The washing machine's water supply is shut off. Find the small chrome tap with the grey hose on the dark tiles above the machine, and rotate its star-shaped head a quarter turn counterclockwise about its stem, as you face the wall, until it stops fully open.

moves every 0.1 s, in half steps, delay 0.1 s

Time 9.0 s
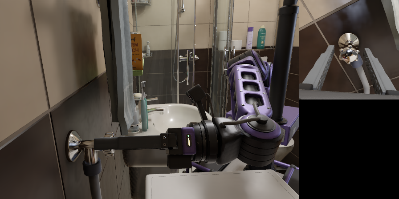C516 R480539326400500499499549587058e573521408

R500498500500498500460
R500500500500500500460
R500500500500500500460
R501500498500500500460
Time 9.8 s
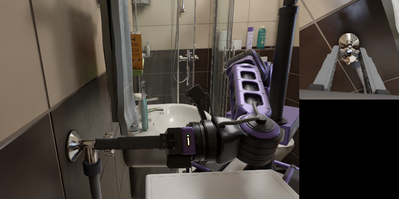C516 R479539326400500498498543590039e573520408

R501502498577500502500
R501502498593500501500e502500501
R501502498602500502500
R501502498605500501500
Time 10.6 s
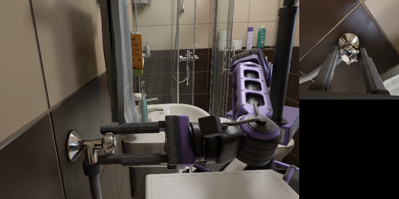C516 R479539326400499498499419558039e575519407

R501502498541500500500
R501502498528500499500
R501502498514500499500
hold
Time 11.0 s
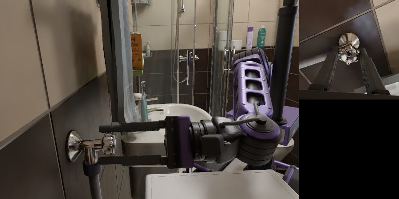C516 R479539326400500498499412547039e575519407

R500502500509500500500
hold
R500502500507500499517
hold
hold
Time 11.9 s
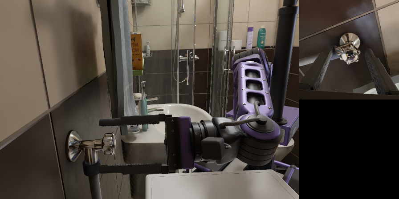C516 R480539326400500498499410543077e576516407

R581500502
R592502503
R585498504
R563500503e513478501
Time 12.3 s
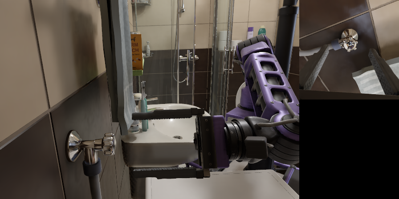C516 R498539326400500497499410543080e581506408

R531502501e502494501
R512502500e500500500
hold
R500500500
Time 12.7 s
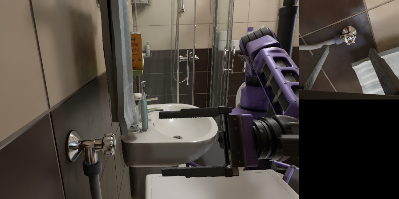C516 R505539327400500497499410543080e581505409

hold
hold
hold
hold
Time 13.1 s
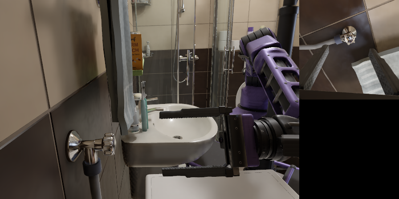C516 R505539327400500497499410543080e581505409

hold
hold
hold
hold
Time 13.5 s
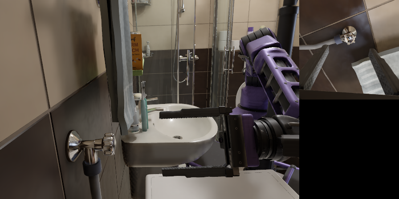C516 R504539327400500497499410543080e581505409

hold
hold
hold
hold
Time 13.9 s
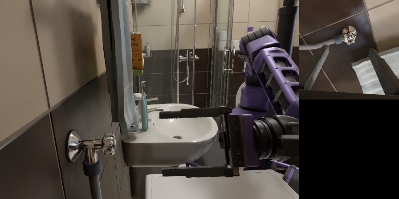C516 R504539327400500497499410543080e581505409

hold
hold
hold
hold
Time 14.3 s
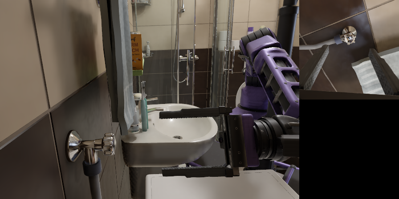C516 R504539327400500497499410543080e581505409

done
